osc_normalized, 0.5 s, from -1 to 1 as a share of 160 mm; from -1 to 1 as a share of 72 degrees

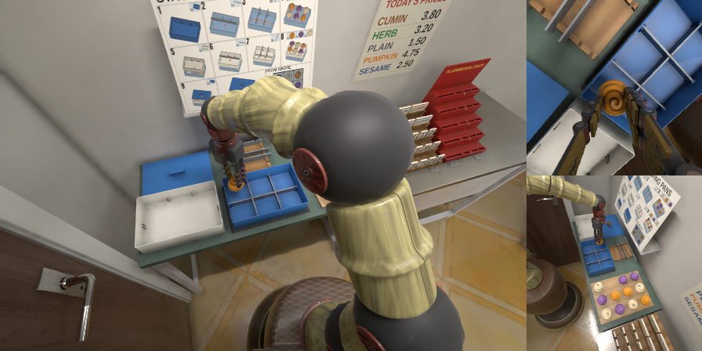R 495 277 119, -3 -6 -100, -51 -86 6, 36. Base. Camera 48 192 768, 57 -2 -82, -3 -100 0

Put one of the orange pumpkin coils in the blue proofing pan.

[-0.014, -0.011, -0.183, 0.006, 0.000, 0.007, 0.47, 0.000, 0.000, 0.000]
